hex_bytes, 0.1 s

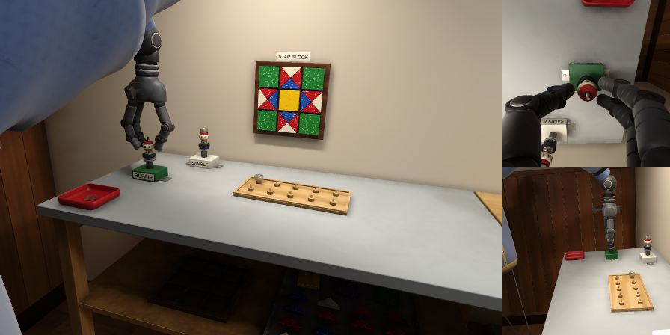R -275 227 902, -3 100 0, -94 -3 35, 35, tips 0 -30 177, 15 28 178, -15 28 179. Camera 331, 1 31 95, 100 -3 0

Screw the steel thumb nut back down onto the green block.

8047FE7E0800800800C3E800800800800800800800800800
